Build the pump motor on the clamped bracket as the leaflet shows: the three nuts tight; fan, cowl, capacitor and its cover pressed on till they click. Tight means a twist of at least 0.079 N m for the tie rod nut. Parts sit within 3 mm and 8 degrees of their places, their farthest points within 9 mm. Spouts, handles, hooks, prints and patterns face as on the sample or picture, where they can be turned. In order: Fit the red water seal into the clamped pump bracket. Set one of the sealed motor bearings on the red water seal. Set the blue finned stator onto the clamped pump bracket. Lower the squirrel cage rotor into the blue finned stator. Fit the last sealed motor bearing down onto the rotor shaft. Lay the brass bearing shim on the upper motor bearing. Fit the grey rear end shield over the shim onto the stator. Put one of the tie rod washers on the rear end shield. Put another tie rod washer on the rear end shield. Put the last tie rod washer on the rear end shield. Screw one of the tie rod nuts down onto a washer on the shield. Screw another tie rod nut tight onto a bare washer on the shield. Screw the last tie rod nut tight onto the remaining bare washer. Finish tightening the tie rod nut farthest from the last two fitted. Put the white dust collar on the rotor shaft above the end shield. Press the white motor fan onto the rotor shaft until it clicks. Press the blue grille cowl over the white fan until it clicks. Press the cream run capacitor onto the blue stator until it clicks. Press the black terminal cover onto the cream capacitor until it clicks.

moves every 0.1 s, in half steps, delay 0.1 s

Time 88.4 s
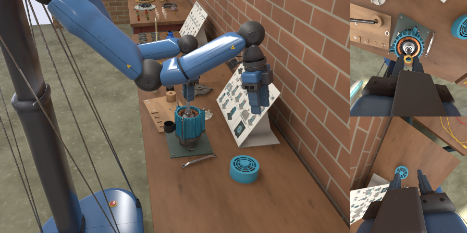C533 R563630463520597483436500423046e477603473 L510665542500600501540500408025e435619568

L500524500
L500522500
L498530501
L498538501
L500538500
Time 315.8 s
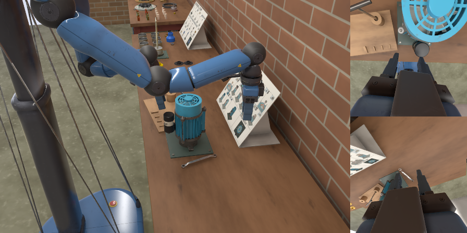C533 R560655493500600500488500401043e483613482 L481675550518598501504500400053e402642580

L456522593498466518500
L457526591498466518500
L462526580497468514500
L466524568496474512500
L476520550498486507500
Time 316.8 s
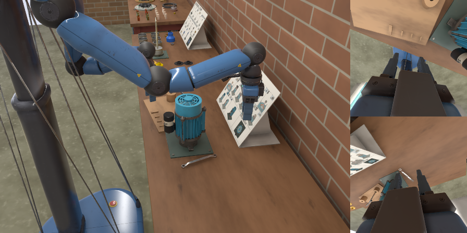C533 R560655493500600500488500401043e483613482 L467684580501600499539499408053e388641580

hold
hold
hold
hold
hold
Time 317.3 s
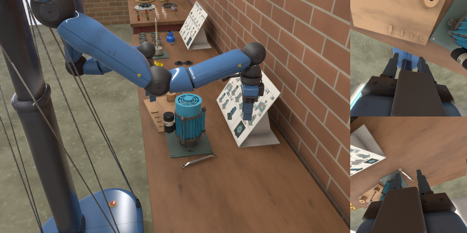C533 R560655493500600500488500401043e483613482 L467684580501600500539499408053e388641580

done
